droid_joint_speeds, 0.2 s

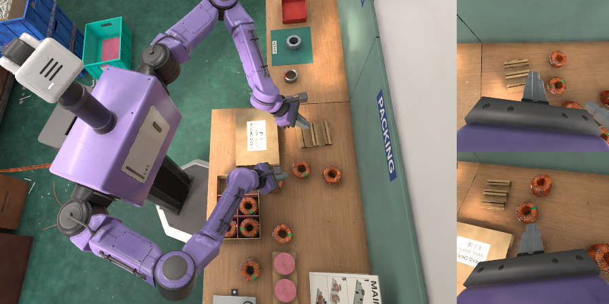R joints 92 12 62 101 26 49 66, 498 105 115, 50 45 -74, 67 -75 0, 0. L joints 97 74 66 128 21 69 57, 521 287 178, 64 6 -76, 9 -100 0, 0. Torso joints 813. Base. Camera 582 -177 1165, -26 27 -92, 92 35 -16

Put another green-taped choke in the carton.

[0.04, -0.07, -0.07, -0.27, 0.58, -0.62, -0.51, 1.00, 0.00, 0.00, 0.00, 0.00, 0.00, 0.00, 0.00, 1.00, 0.000, 0.000, 0.000, 0.00]
